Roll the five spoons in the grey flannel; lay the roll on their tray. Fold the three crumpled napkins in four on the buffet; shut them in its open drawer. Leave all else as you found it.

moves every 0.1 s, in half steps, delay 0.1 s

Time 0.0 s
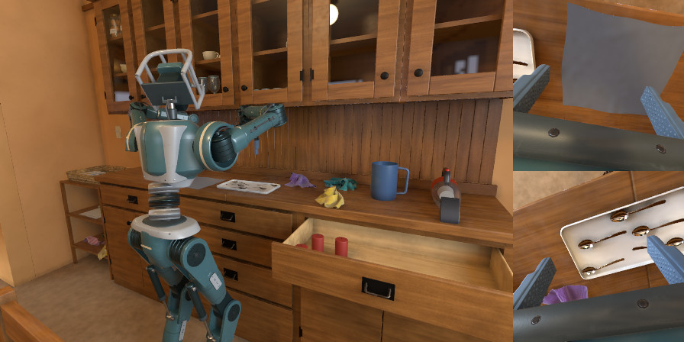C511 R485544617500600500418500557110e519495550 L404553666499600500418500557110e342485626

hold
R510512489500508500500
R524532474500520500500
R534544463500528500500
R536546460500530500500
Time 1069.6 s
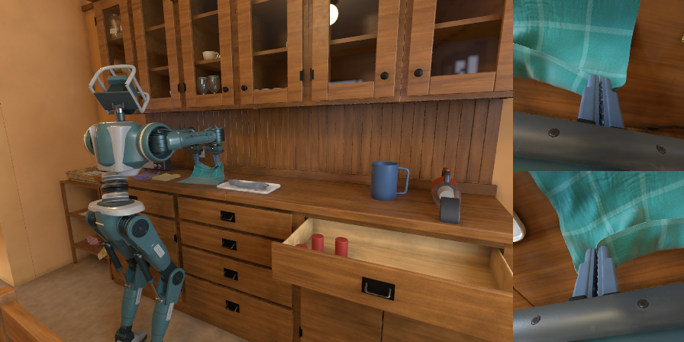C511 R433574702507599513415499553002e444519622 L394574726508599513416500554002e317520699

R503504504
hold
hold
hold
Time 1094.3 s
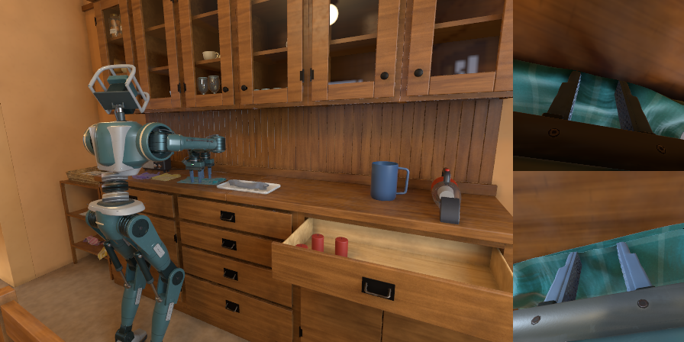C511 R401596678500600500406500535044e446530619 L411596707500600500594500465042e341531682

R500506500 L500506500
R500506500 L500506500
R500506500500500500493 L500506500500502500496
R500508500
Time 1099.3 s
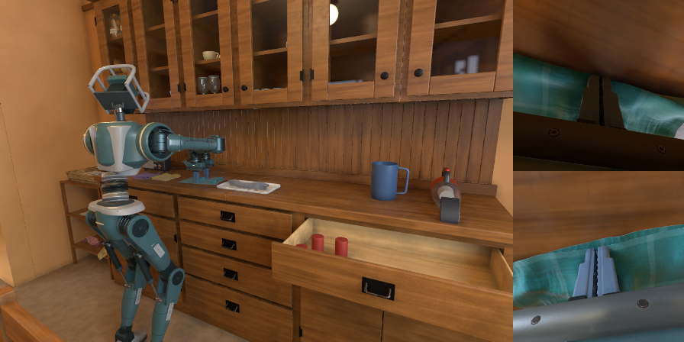C511 R401597680500600500407500535002e445531620 L411597707500600500593500465002e341532682

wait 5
R500504500
hold
R500502500
R500502500497500501510
hold
R501502503500500500500
R502502501
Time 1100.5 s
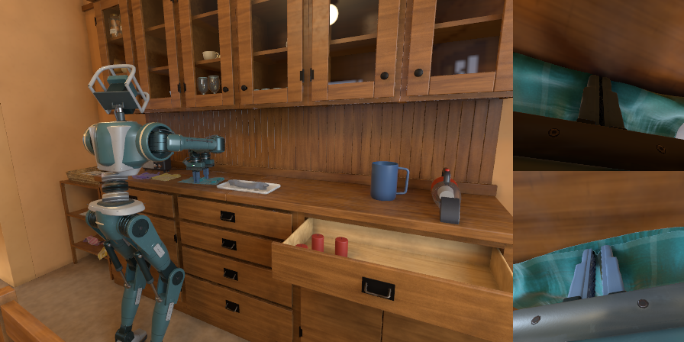C511 R401597680499600500407500535012e445531620 L411597707500600500593500465002e341532682

R502502501500500500507
hold
hold
hold
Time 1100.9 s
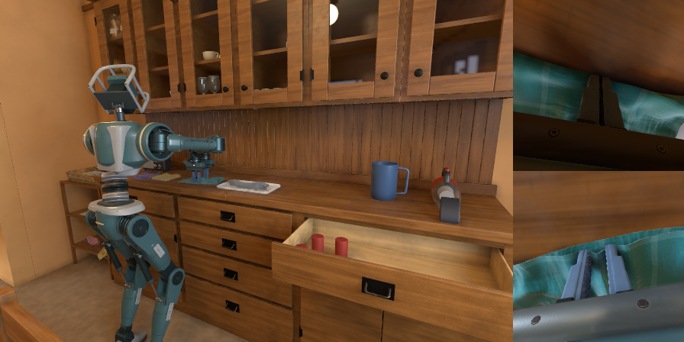C511 R401597680500600500407500535019e445531620 L411597707500600500593500465002e341532682

R500502500500500500507
hold
hold
hold
R500504500500500500507
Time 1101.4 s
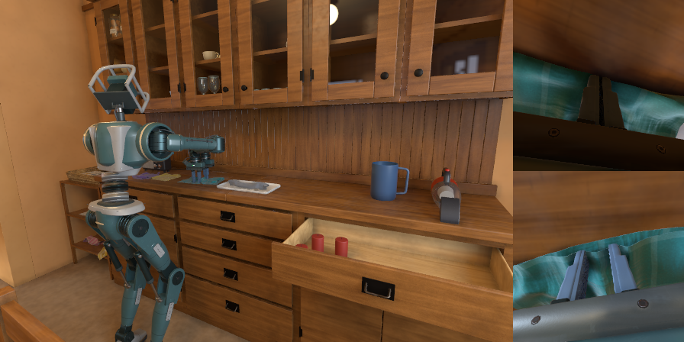C511 R401597680500600500407500535025e445531620 L411597707500600500593500465002e341532682

hold
R502502501
hold
R502502501500500500507
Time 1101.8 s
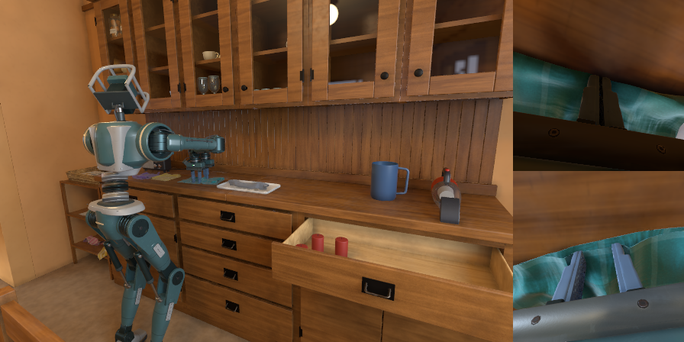C511 R401597680500600500406500535032e445531620 L411597707500600500593500465002e341532682

hold
hold
hold
R499502502500500500505
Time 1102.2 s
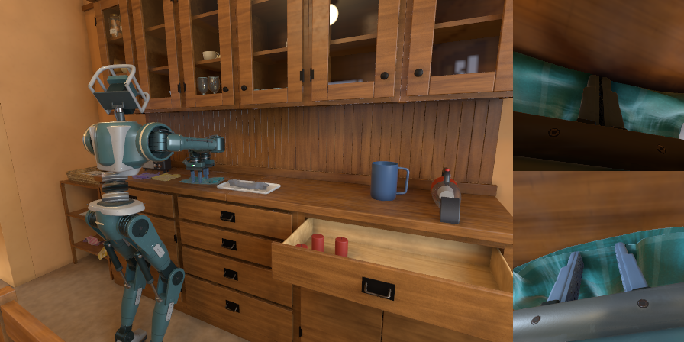C511 R401597680500600500406500535039e445531620 L411597707500600500593500465002e341532682

hold
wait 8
R500500500
R500496500
R500492500503500499500
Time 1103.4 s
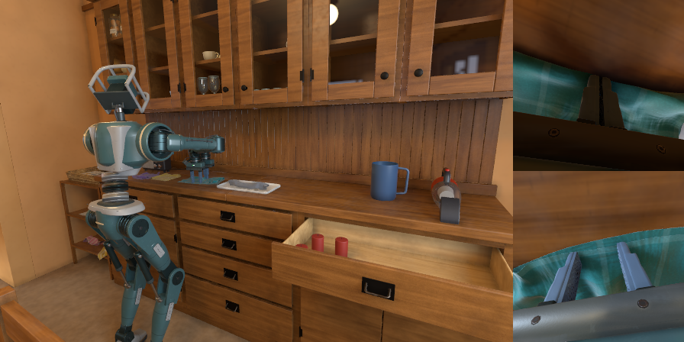C511 R401597680500600500406500535044e445531620 L411597707500600500593500465002e341532682

R500490500505500498500
R499494497508500497500
R496500496511500496500
R496502494512500495500
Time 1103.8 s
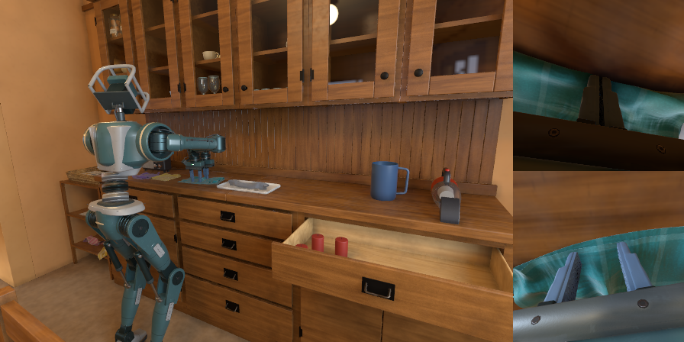C511 R401595679502600505406500535044e446530619 L411597707500600500593500465002e341532682

R498502495512500495500
R499504497
R500508500
R499506502
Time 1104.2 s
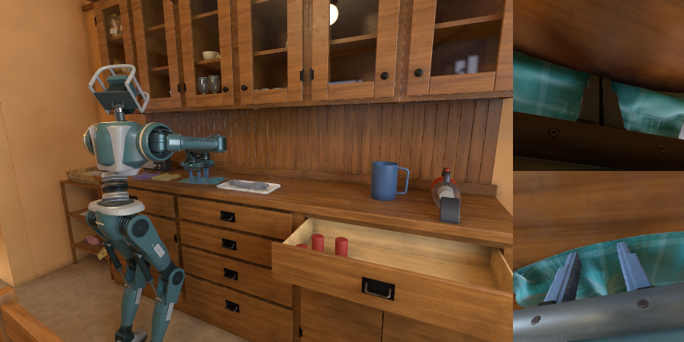C511 R400596678504599511406500535044e447530617 L411597707500600500593500465002e341532682

hold
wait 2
R502502501
R502506501
R502510501
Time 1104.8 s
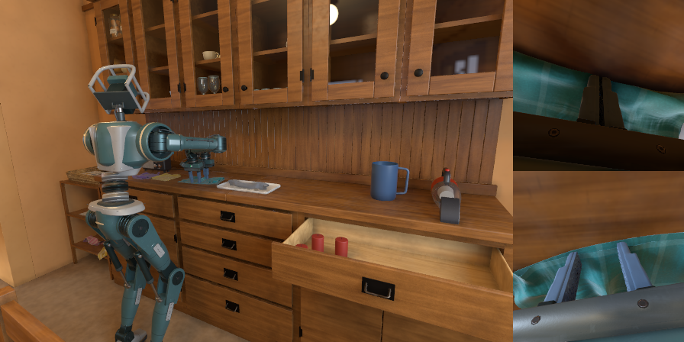C511 R400597678504599511406500535044e447530617 L411597707500600500593500465002e341532682

R499510502
R499510502
hold
hold
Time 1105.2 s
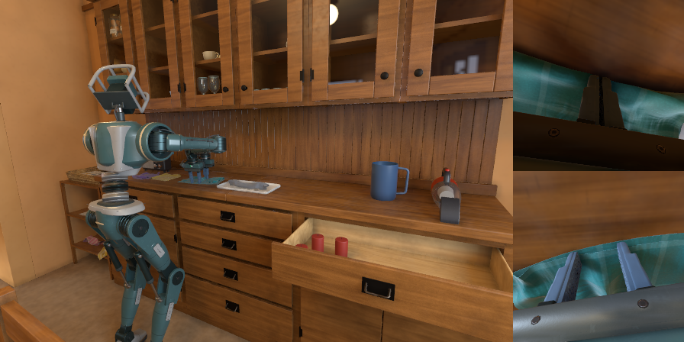C511 R400597679504599511406500535044e447531617 L411597707500600500593500465002e341532682

hold
R500508500500500500493
hold
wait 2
R503508499500500500496
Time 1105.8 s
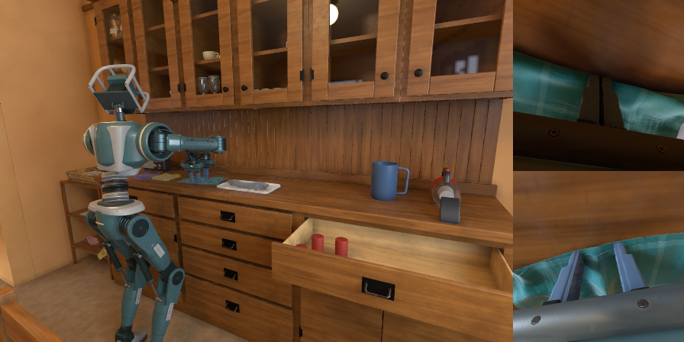C511 R400597679504599511406500535037e447531617 L411597707500600500593500465002e341532682

hold
hold
R502510501
R502510501499500502495
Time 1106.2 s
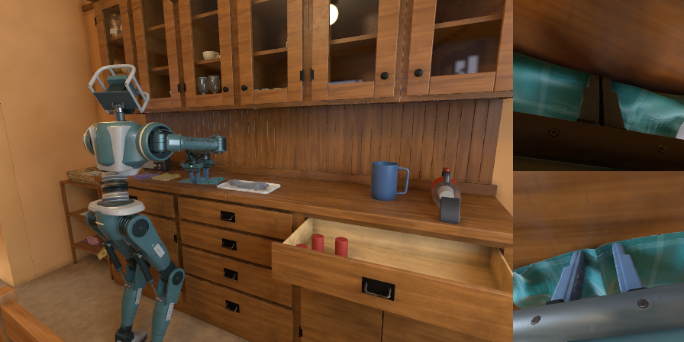C511 R400597679504599512406500535033e447531617 L411597707500600500593500465002e341532682

hold
R501508498
hold
R500510500498500499496
hold
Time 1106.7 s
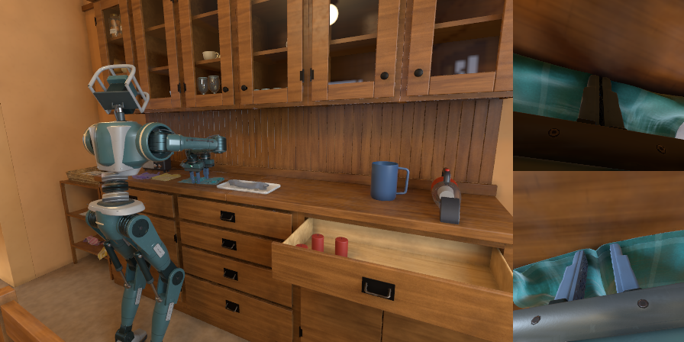C511 R400597679504599512406499535028e447531617 L411597707500600500593500465002e341532682

R500508500
hold
R500508500500500500495
hold
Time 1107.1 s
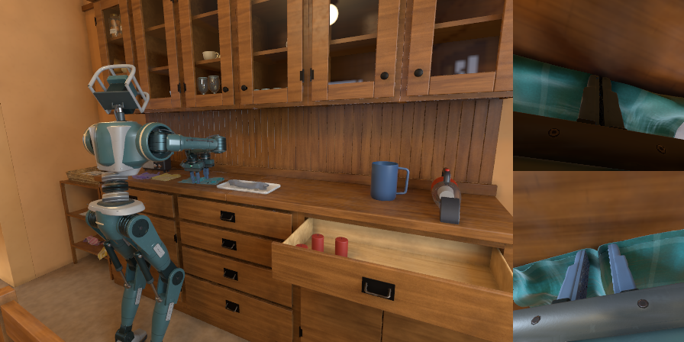C511 R400597679504599511406500535024e447531617 L411597707500600500593500465002e341532682

hold
R501510498
R501510498500500500496
hold
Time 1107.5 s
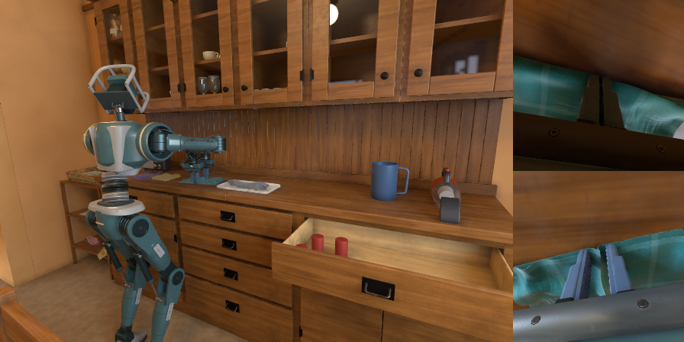C511 R400597679504599512406500535016e447531617 L411597707500600500593500465002e341532682

R501508498
hold
R500510500499500502495
hold
R503508499
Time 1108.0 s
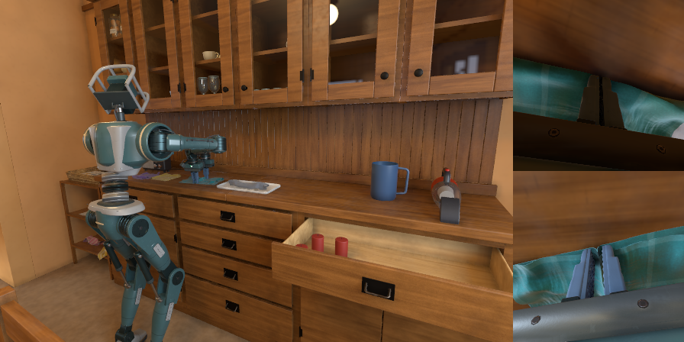C511 R400597679504599512406499535011e447531617 L411597707500600500593500465002e341532682

hold
R501510498498500499497
hold
R500508500
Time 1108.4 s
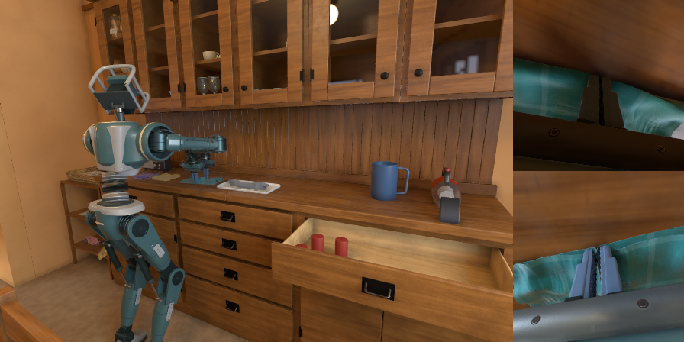C511 R400597679504599512406500535007e447531617 L411597707500600500593500465002e341532682

hold
R500508500500500500495
hold
R501510498
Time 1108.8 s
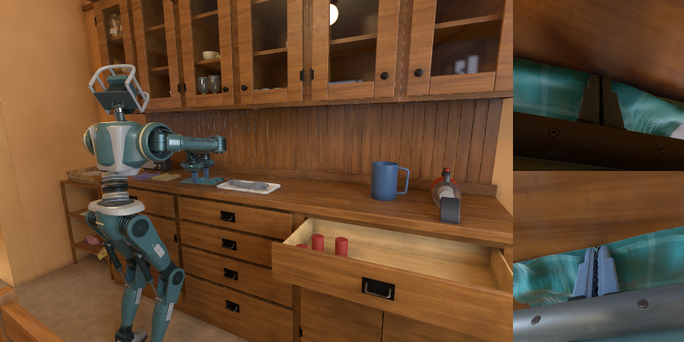C511 R400597679504599512406500535003e447531617 L411597707500600500593500465002e341532682

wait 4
R501508498
hold
hold
R500504500497500501500 L499502502
R500498500495500502500 L499496502
R500486500492500503500 L498484499500498500500
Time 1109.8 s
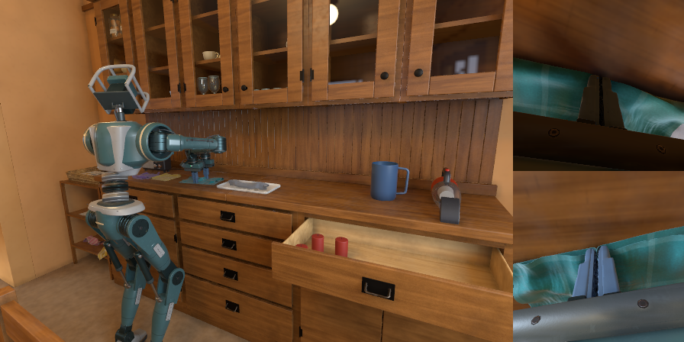C511 R400597679504599511406500535003e447531617 L411597707500600500593500465002e341532682

R500472500492500503500 L498470499
R500460500 L500460500
R502456501497500501500 L500456500
R503454499 L500454500
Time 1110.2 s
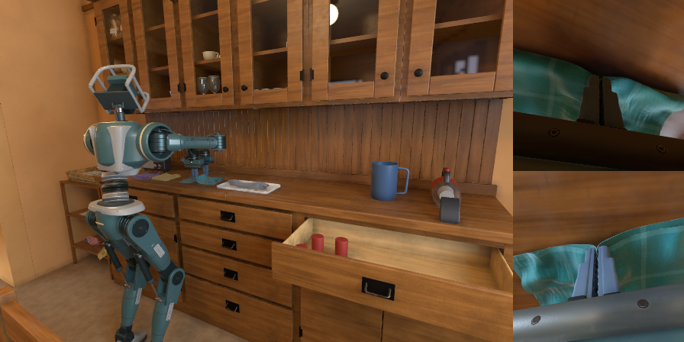C511 R400590679502600507406500535003e447528618 L411590707500600500594500465002e340529684

R500454500 L499454497
R498454499 L501454498
R500454500 L500454500
R503454499 L500456500
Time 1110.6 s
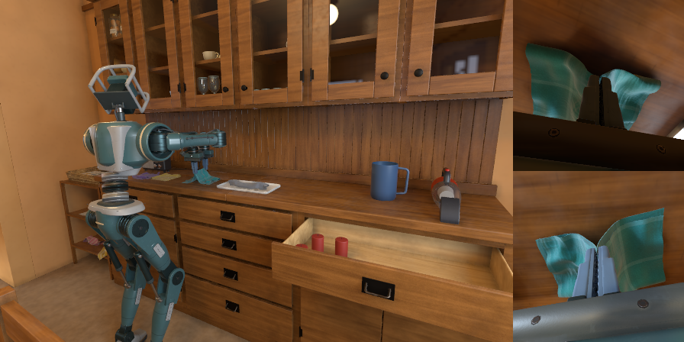C511 R400580679502600506406500535003e447523618 L411580707500600500594500465002e339524685

R503454499 L501454498
R504456497 L505456498
R505456498 L508456497
R508458497 L506458496
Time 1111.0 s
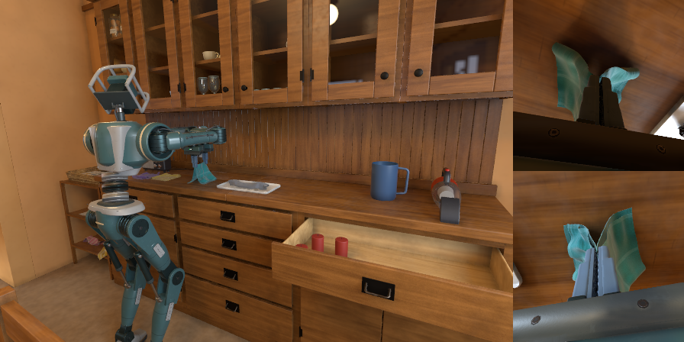C511 R401570678502600506406500535003e447519617 L412570707500600500594500465002e340519684

R508464497 L506464496501500498500
R513476496498500495500 L513476496500500496500
R521488493497500492500 L521486493497500492500
R530494490496500489500 L528494489496500489500
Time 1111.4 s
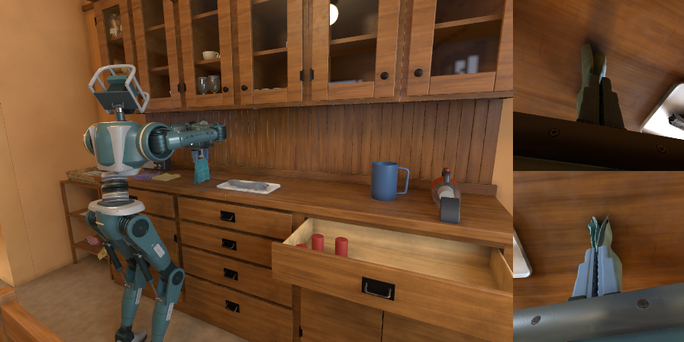C511 R403564678504600505406502535003e448515616 L414564706502600500594498465002e342515682

R532498489496500489500 L530498488496500489500
R524500492496500491500 L525500490496500491500
R514500494496500494500 L517500493496500494500
R506500496 L507500499
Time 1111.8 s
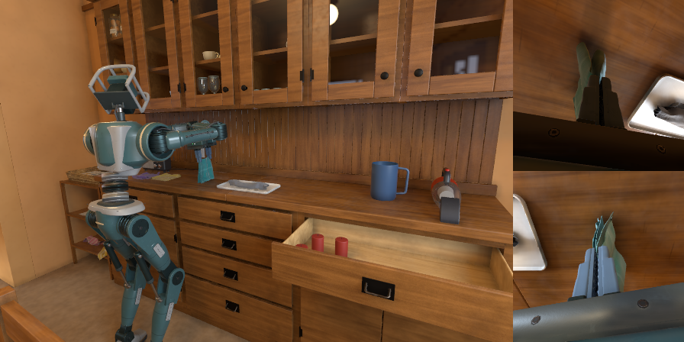C511 R409563676511599502407509535003e449513615 L419563704509600497593491466002e344515679

R503500499
hold
hold
hold
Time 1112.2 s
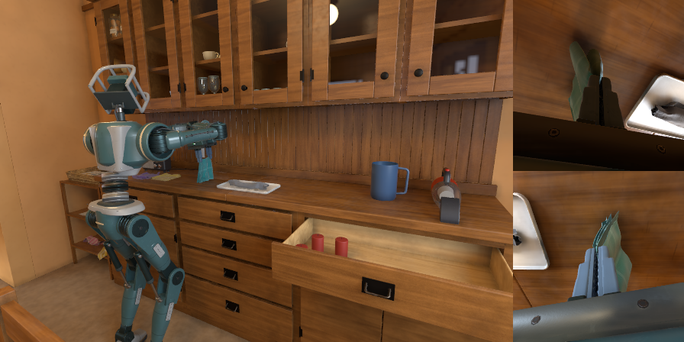C511 R410563675512599502407510535003e449513615 L420563704510599496593490466002e345515679

hold
hold
hold
hold
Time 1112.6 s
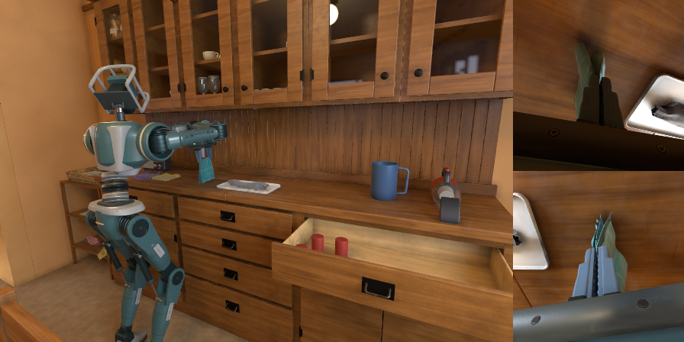C511 R410563675512599502407510535003e449513615 L420563704510599496593490466002e345515679

hold
hold
hold
hold
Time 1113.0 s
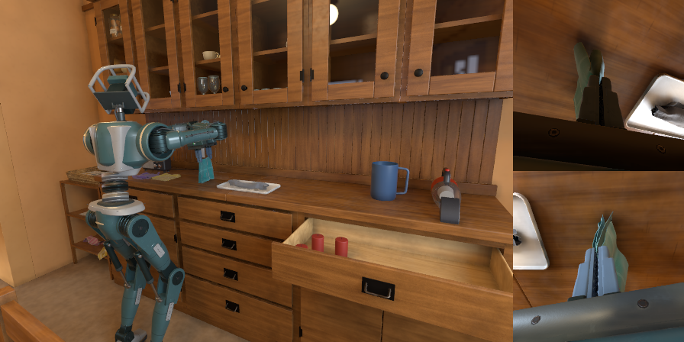C511 R410563675512599502407510535003e449513615 L420563704510599496593490466002e345515679

hold
hold
hold
hold
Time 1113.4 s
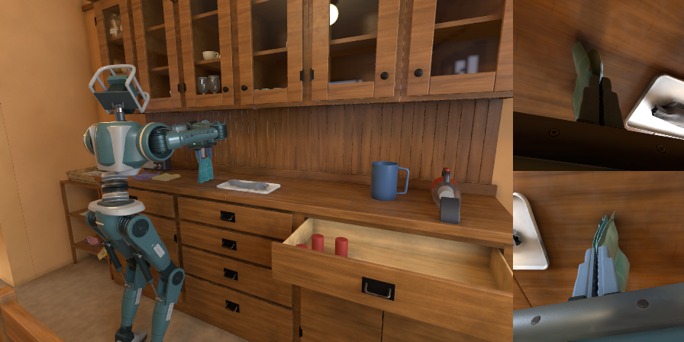C511 R410563675512599502407510535003e449513615 L420563704510599496593490466002e345515679

hold
hold
hold
hold
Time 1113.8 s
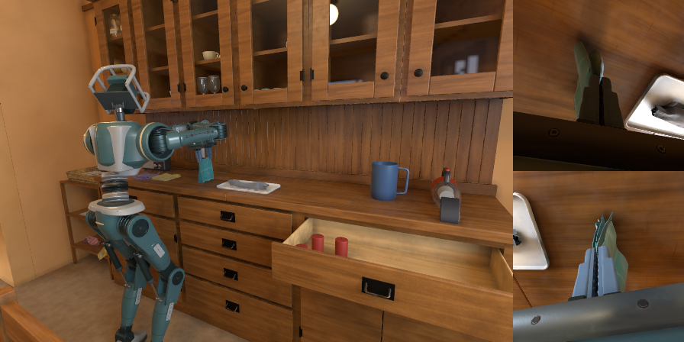C511 R410563675512599502407510535003e449513615 L420563704510599496593490466002e345515679

hold
hold
hold
hold
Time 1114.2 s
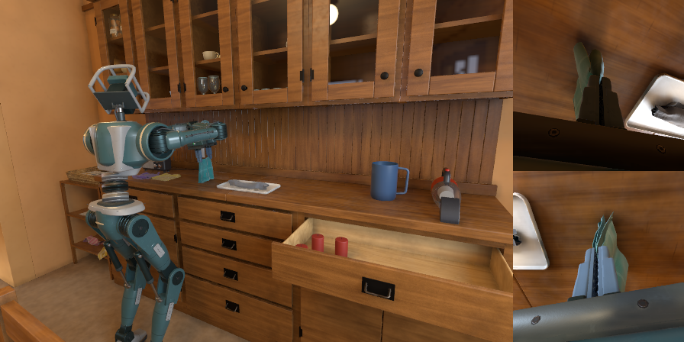C511 R410563675512599502407510535003e449513615 L420563704510599496593490466002e345515679

hold
hold
hold
hold
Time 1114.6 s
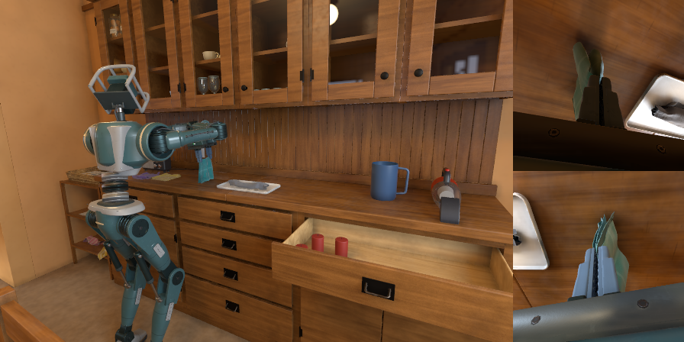C511 R410563675512599502407510535003e449513615 L420563704510599496593490466002e345515679

hold
hold
hold
hold
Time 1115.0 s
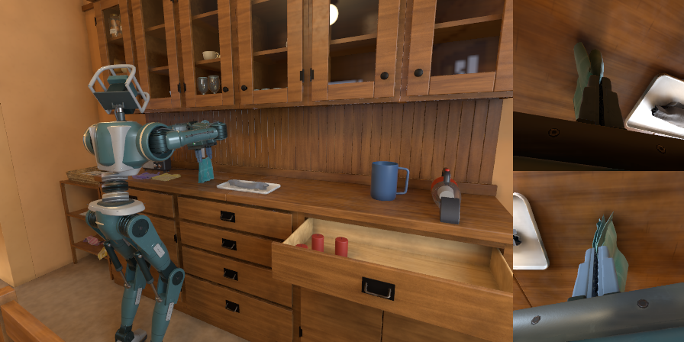C511 R410563675512599502407510535003e449513615 L420563704510599496593490466002e345515679

hold
hold
hold
R505500498499498497500 L508500497499500497500
R512498495499498493500 L514500494499500493500
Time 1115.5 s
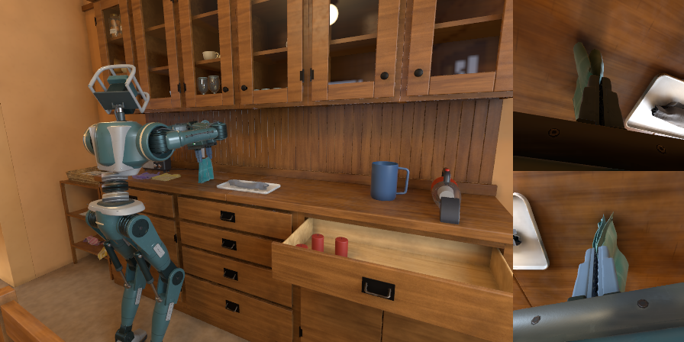C511 R410563675512599502407510535003e449513615 L420563704510599496593490466002e345515679

R523498489498500490500 L525500490496502489500
R533498488496500487500 L533498488494502486500
R538498486495500484500 L541498485495500484500
R538498488494500481500 L540498487496500482500
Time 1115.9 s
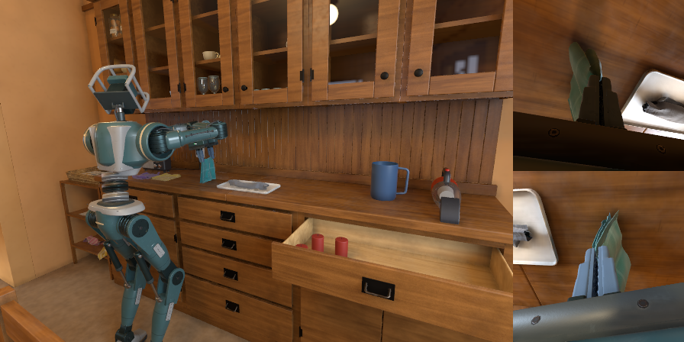C511 R414563673519598500408517534003e450512614 L425563702517598493592482465002e347516677

R525500490494500481500e494480504 L527500491494500481500
R508500497496500482500e487474513 L513502497494500481500e470508537
R494504504493500479500e472470529 L496504504491500478500e443514561
R486506506490500475500e460466540 L484504505490500475500
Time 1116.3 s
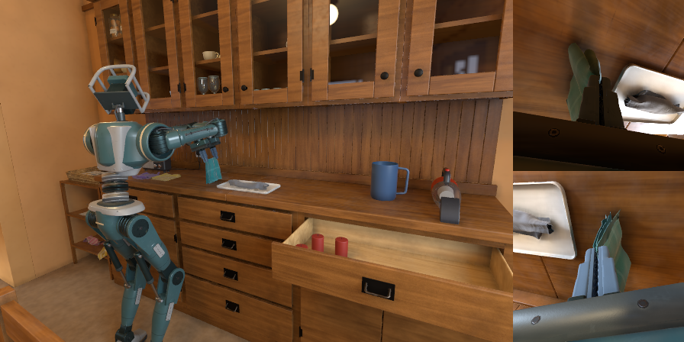C511 R420563671532595496411531533003e449508614 L431563700529595490589469466002e345518679

R478506509492500480500e455464540 L476506508490500479500
R470506510495500488500e459468533 L470504510495500488500
R463508511e461476529 L462506512
R454510515e462488530 L455510518
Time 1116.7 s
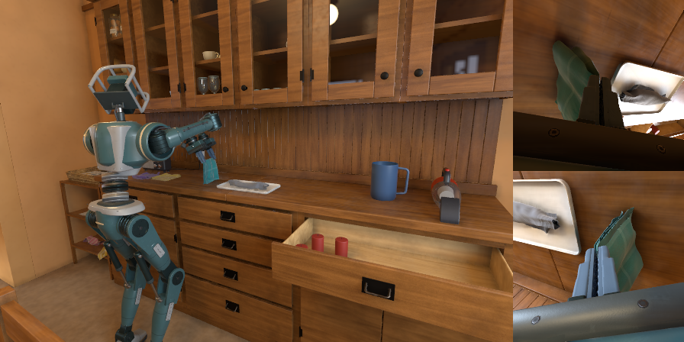C511 R415564673545589491416545531003e439501622 L426564701543589484583455469002e331522692

R450510520 L450512520
R450512520 L451512518
R451514518 L453514519
R453516517 L453516519
